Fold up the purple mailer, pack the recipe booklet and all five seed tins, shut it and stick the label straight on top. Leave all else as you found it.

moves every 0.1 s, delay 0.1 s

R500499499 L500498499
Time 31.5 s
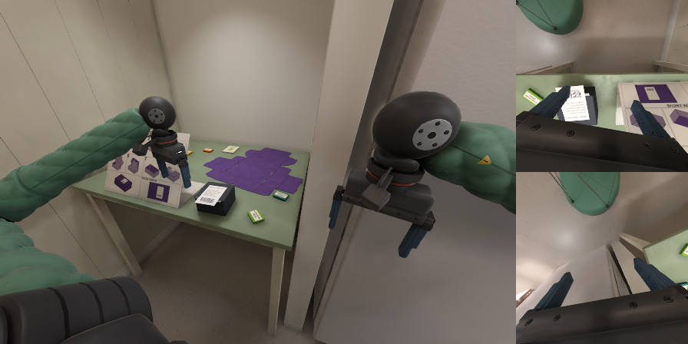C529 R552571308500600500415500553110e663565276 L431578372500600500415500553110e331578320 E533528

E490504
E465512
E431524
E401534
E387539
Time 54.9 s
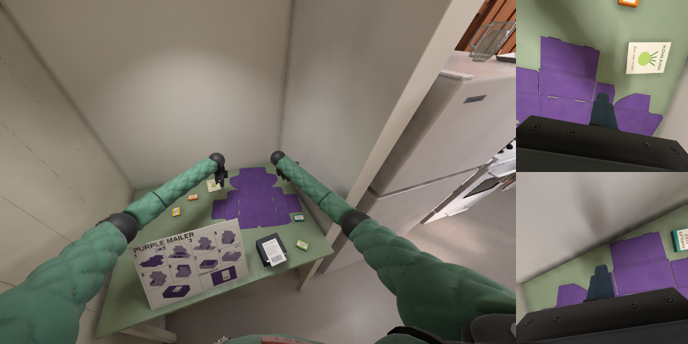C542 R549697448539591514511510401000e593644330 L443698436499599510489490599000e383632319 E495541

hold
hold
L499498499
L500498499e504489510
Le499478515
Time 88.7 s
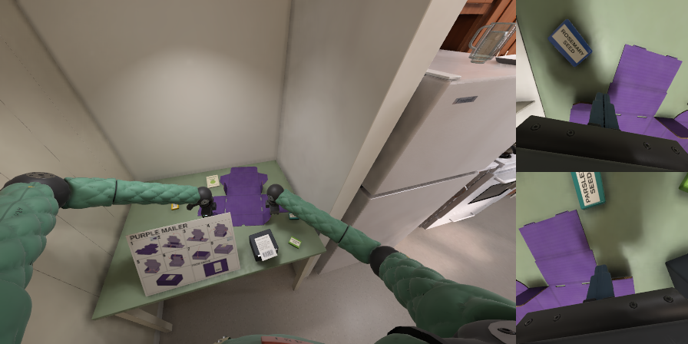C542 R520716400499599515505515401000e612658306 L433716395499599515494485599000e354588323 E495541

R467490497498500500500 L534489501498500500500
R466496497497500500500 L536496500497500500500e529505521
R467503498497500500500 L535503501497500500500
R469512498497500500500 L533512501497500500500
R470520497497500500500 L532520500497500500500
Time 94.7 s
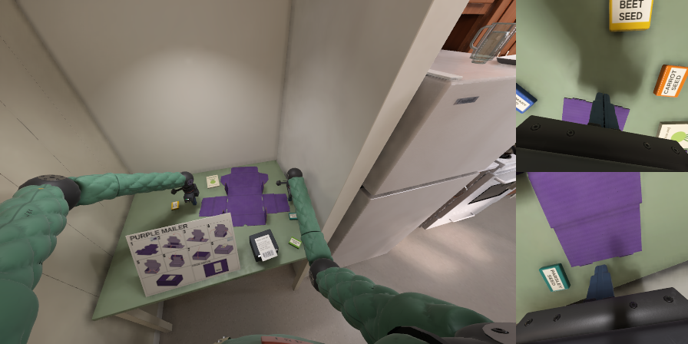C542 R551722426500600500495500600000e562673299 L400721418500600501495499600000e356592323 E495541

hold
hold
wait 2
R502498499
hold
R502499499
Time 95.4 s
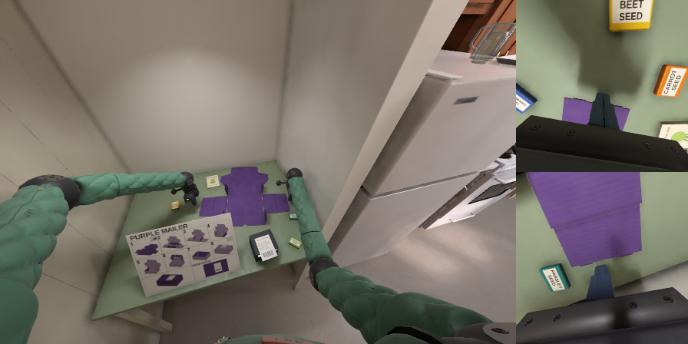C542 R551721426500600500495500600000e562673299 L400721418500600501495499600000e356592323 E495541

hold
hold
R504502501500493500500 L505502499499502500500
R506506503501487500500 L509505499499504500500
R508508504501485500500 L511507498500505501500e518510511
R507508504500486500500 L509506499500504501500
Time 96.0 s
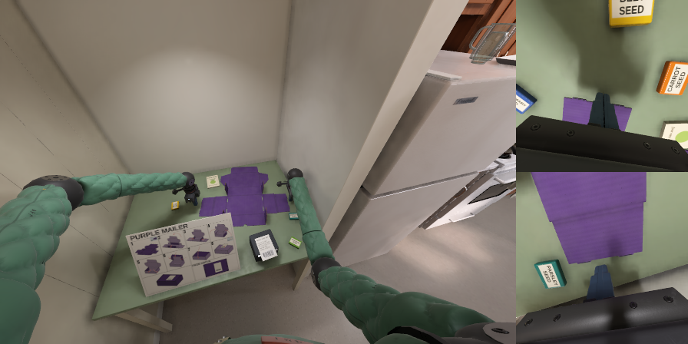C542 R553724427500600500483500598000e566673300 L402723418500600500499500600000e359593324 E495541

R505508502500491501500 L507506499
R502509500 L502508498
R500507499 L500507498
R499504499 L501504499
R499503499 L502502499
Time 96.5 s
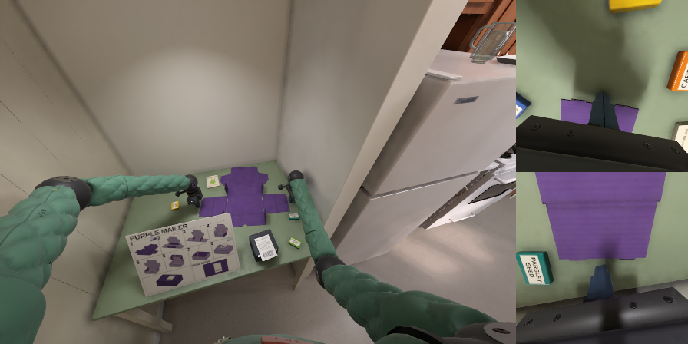C542 R554729428500600500472500596000e567672301 L403728418500600499501501600000e361596325 E495541

R499502499 L503501499
R498501499 L504500499
R496501499 L506500499
R494501498500500500500 L507500500
R494501498500501500500 L506500500
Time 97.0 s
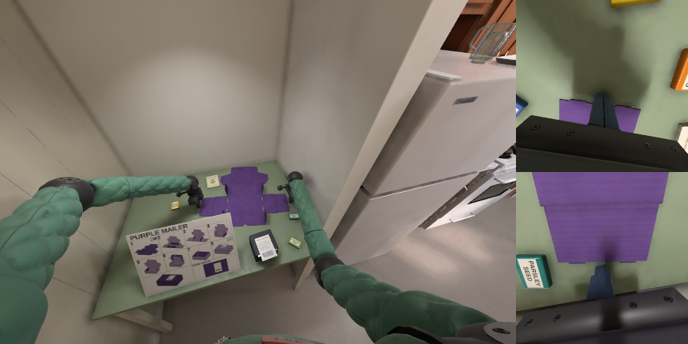C542 R553730429500600500472500596000e566672302 L405729419500600500501500600000e362597326 E495541

R493501497500503500500 L502500499500501500500
R491501496500506501500e493497506 L497500499
R488501496500508501500e491497505 L495500499
R487501495500509501500 L494500498
R489499496500506501500 L496499498
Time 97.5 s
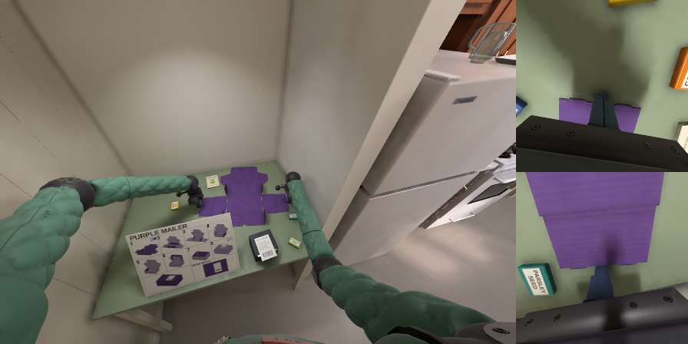C542 R550730428501600500482500598000e563673301 L403729419499600500502500600000e361597326 E495541

R493498497501502502500 L499497498501501499500
R496497499506500503500 L502496499506501499500
R498496499511500503500 L504495499512500500500
R498495498514501503500 L504494498515499500500e492497495
R498496498515502503500 L505494498515498499500e493498495
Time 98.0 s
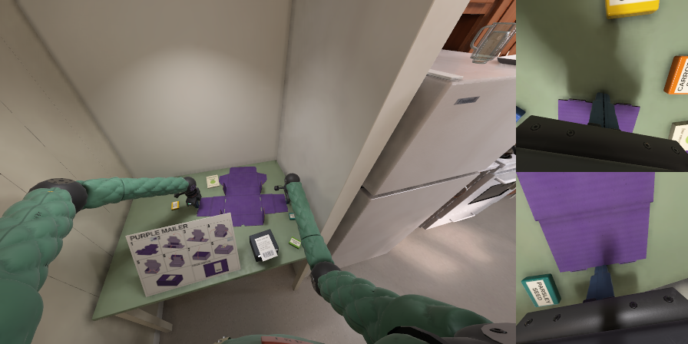C542 R549729427500599511486489598000e564677292 L402729418499599511502489599000e356594321 E495541

R498496499510507503500 L505494499510493499500
R498496499504510502500 L506495499504490499500
R497494500501507501500 L506493500501493499500
R496492500 L506491500
R495488500499500501500 L507488500499500499500
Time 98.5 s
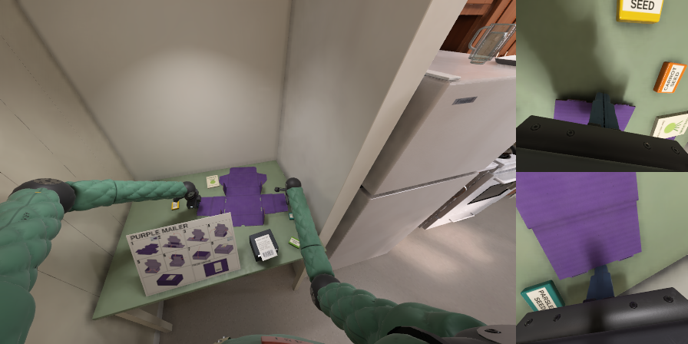C542 R549727427501597523497477597000e562679288 L402726418496597522491477597000e354592321 E495541

R494487499498500502500 L509486499498500498500
R495491498
hold
L505498499
R497499499
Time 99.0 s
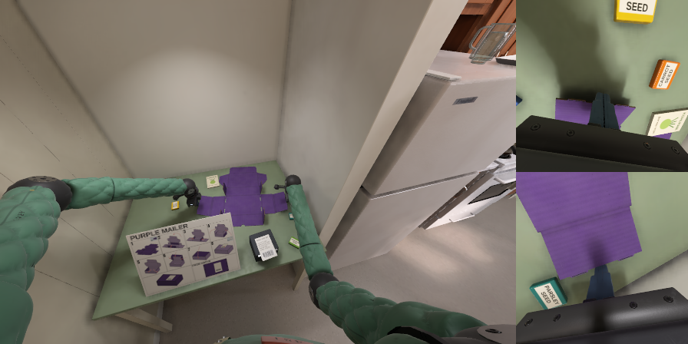C542 R548723427500598521498479598000e561679289 L403723419497598521490479597000e353591321 E495541

L506497499
R495496499 L507495499500501499500
R493493499499499501500 L509492500499501499500
R490490499499498501500 L512488500499502499500
R488488498499498501500 L515486500499502499500
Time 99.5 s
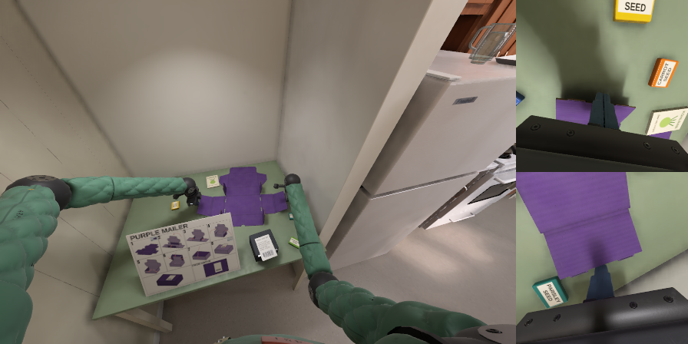C542 R547720427501598520496480598000e560678290 L404720419497598519492480598000e353589321 E495541

R486488498499498502500 L517487500499502499500e509498508
R485487499500498502500 L519486500500502498500e509497509
R484481499501498501500 L521481500501502498500
R483474498502499500500 L520474500502501499500
R481470498503496500500e495496508 L522470500503500500500
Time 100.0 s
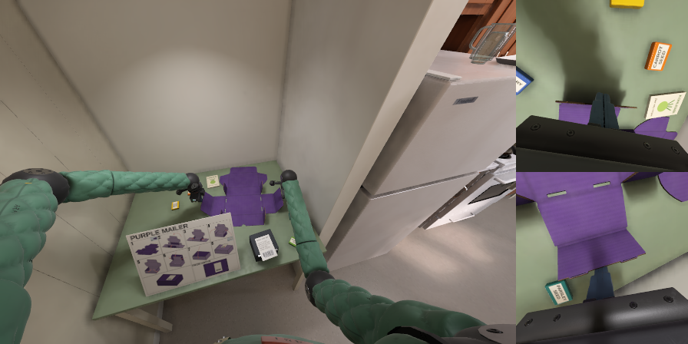C542 R539711426499598521494479598000e557678290 L412711419498598520494480598000e353584322 E495541

R478470497503493500500 L525470500503500500500
R473472497503492499500 L532471500503500500500
R467476497503491499500 L536475500503500499500e514496513
R463481498502490502500 L539481501503500495500e514500512
R464487498501490506500 L539487502502500491500e512505509
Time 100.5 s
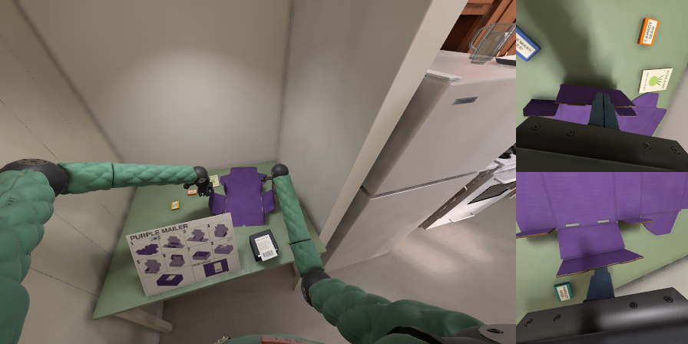C542 R522698425496597526479474594000e553677292 L429698420501597526493474596000e355579326 E495541

R466495497501491510500 L538495501501500488500
R467501497500492513500 L536500501501501486500
R468505497500495515500 L534505500501500484500
R475507497500498514500 L527508500500499485500
R498504498501496503500 L505505499499493493500
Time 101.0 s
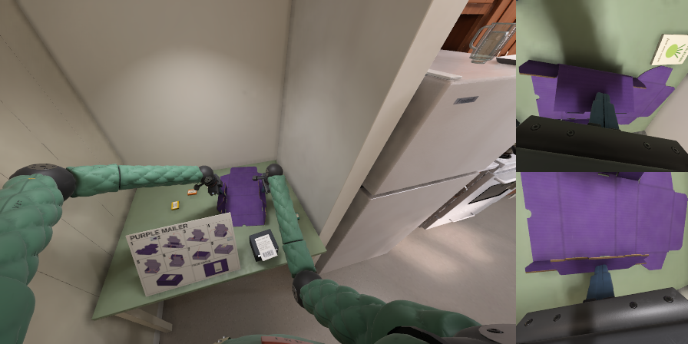C542 R505699424472593524475468591000e544677289 L447698421525593527486476596000e357586325 E495541

R523499500502493491500 L483500497497486502500
R536496502503492485500e532495515 L472497497496483506500e500495502
R537496502503491484500 L470497497496482507500e502493504
R536496501503490485500 L470497497497482507500e501497502
R534496499503488486500 L469498497497481507500e501500501
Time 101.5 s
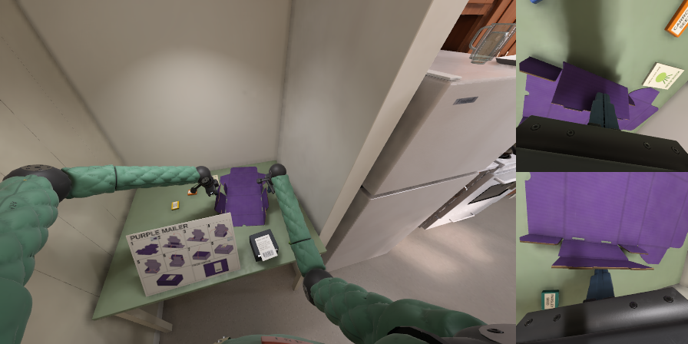C542 R520698425490596526454472584000e560677292 L434698420509596527460479589000e354583324 E495541

R530496498504487488500 L469497496497481505500
R528497496506485491500 L470496495496481503500
R523497493506484493500 L474497492496482500500
R519496490506484494500 L479496490496481498500
R510496483506484494500 L486496486495481497500e497503496
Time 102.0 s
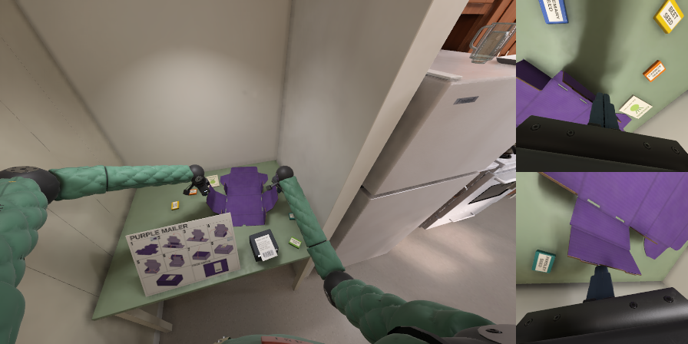C542 R534697423498594535428475565000e578678288 L419697417498598521432484571000e349582319 E495541

R500497477506484495500 L497496482495482496500e499503498
R491497472506484494500 L507496476496482497500e499506497
R486498467506484493500 L515496470496481497500e500507498
R483497465505484493500 L520496468496481497500e501504500
R482498465505484493500 L523497467496481498500
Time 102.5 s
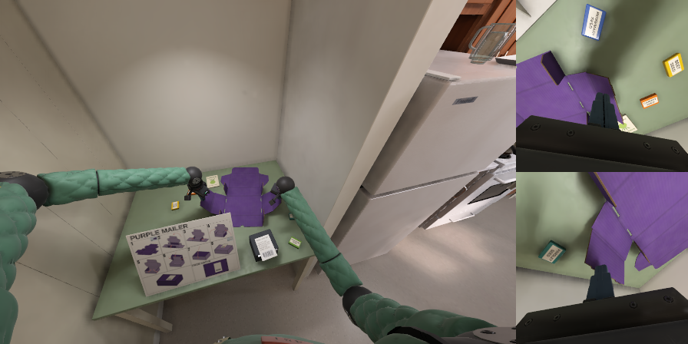C542 R529696408498590544410479538000e590680277 L423696404499599513411494544000e345583316 E495541

R481503468505484493500 L525499469496481498500
R480507472505484492500 L525503473496482498500
R478513473505484492500 L528509478496481498500
R476517476506484492500e511498494 L530514482496481499500
R476519477506485491500 L532517485496482499500
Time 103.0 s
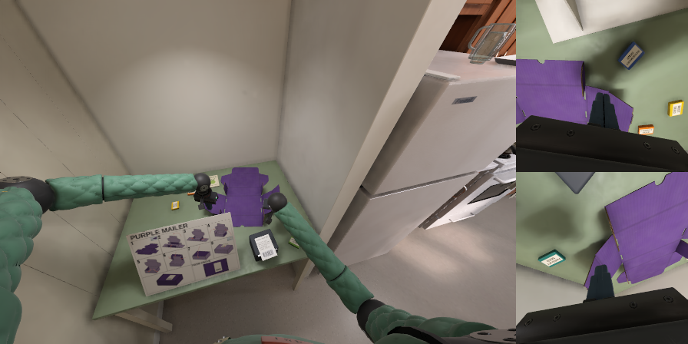C542 R517701393497585552401492507000e598681269 L436700392499600505401499511000e348589318 E495541

R478517478505486491500 L530516488496483499500e523519514
R486509486503491495500 L519509492498489499500
hold
hold
R501499499
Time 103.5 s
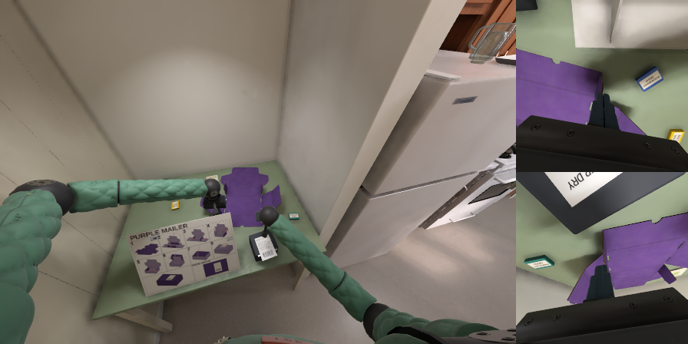C542 R510706387497583556400500494000e600681267 L444705388500600502400500494000e353593320 E495541

L501499499
hold
hold
hold
R501498499500500500540 L501498499500500501540
R501498499500500500540 L501498499500500501540
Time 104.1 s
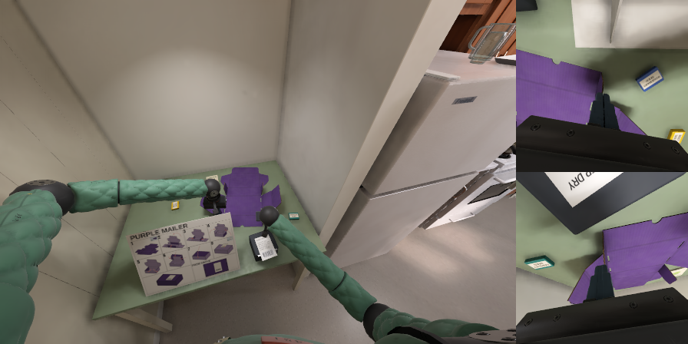C542 R510706387497583556400500494000e600681267 L444705389500600502400500494000e353594320 E495541

R501499499500500500540 L501498499500500500540
R501499499500500500525 L501499499500500500538
hold
hold
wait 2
R501501500 L500500499
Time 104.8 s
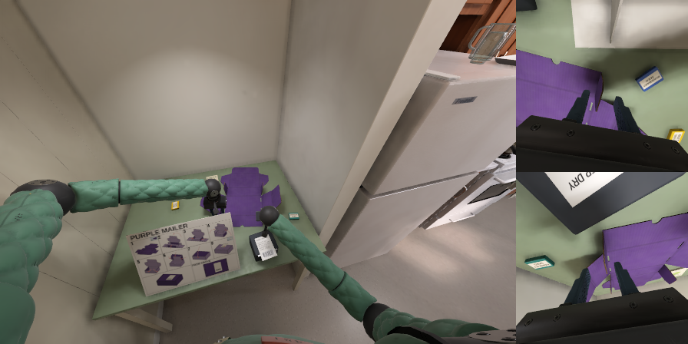C542 R510706387497583556400500494044e600681267 L445705389500600502400500494044e353594321 E495541

R500510505500502500500 L499512500500501500500
R498519509500503501500 L499523500500502500500
R497520510500503501500 L499525500500503500500
R499516507500502500500 L499520501e511510505
R500508503 L500510499e508506504
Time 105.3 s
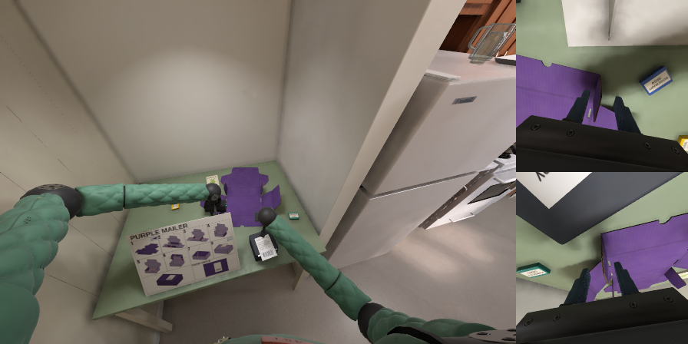C542 R509715391499583556400500498044e596682268 L444715389500600501400500497044e356599321 E495541

R501502500 L501501499
L501498498
hold
R501499499500500500460 L501499499500501500460
R501499500500500500460 L501499500500501500460
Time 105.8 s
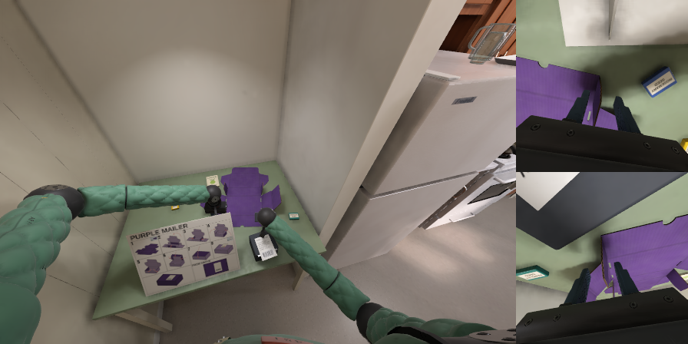C542 R509716392499583556400500498044e595682268 L444716389500600501400500498032e356599321 E495541

R500499500500500500460 L501499500500500500460
L501498499500500500479
R501498498
hold
R501498499500500500475
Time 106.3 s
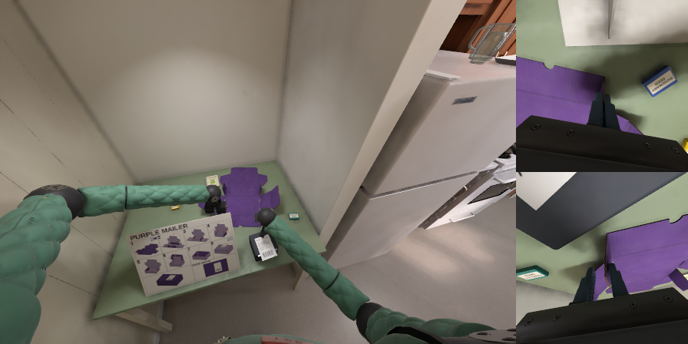C542 R509716391499583556400500498010e595682268 L444716389500600501400500498002e356599321 E495541

hold
R504501500499500499500 L498498500499499501500
R503499503494500498500 L499496504494499502500
R502497507488500497500 L500493508488500503500
R502496509485500497500 L500492510485500503500
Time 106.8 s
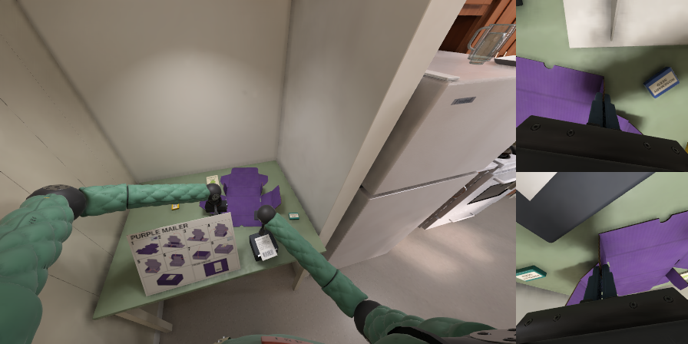C542 R507714394497587549400497498003e593681273 L445715391503600493400502498002e359600324 E495541

R502496510484500497500 L500492510484500503500
R502496510483500497500e483491537 L501492510484500503500
R501496509483500497500 L502492510484500502500
R501497509483499497500 L502493511484500501500e534506520
R501498509483499498500 L501494510484500501500e537507520
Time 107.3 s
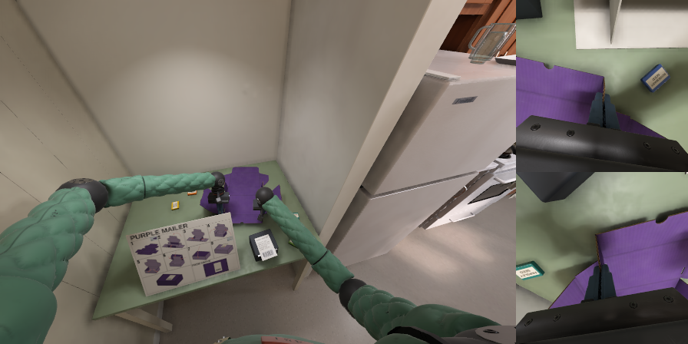C542 R507711399499598522400499498002e584677288 L446712396502593464400501498002e371601331 E495541

R501498509484499499500 L501495510485500501500
R502499510484500500500 L500496510485500501500
R501502510483499500500 L500499511484500501500
R501503509484499499500 L500501510486500501500
R501504505491499499500 L501502506492500501500
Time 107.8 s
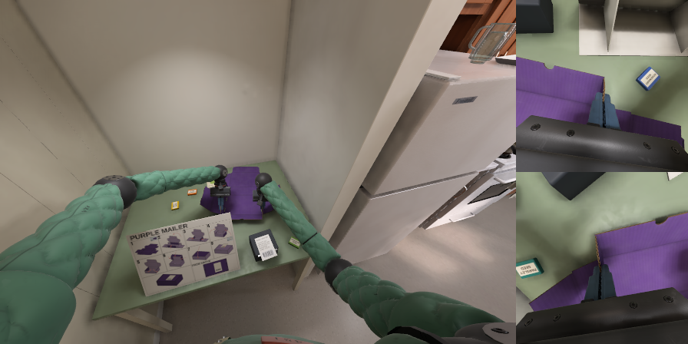C542 R506710404500600492400500498002e574671302 L446710402502578438400501498002e390606339 E495541

hold
R502504499
hold
R502504499500499500500 L500503500
R502505502500499500506 L500504503502500501506
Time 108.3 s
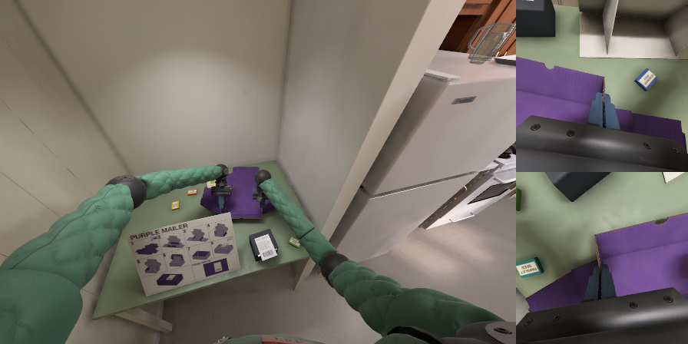C542 R506710405500599490400500498002e573671304 L446710403501577436400500498002e392607340 E495541

R501508513501500500500 L500507515507501501500
R501513524502501500500 L500512527513501501500
R501517527503501500506 L499516530516501501506e516501506
R501518523504500500500 L499518525516500501500
R501518516504499500500 L499516517514500501500
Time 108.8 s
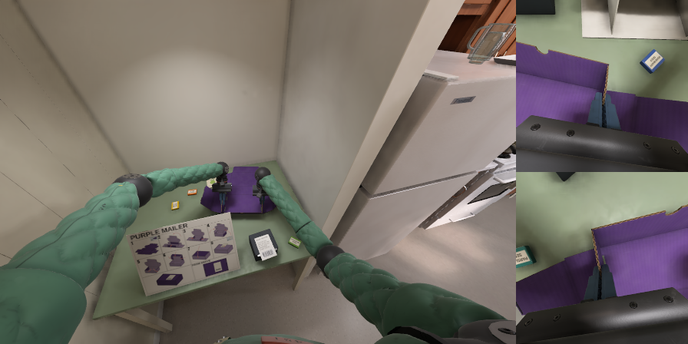C542 R506714416500600491400500500003e569666311 L445715415501587450400500499003e396606341 E495541

R501517511 L499513512512500501500
R501515507503500500500 L499512508509501501500
R501514505 L499511506507501501500
R501510502 L500508503
hold
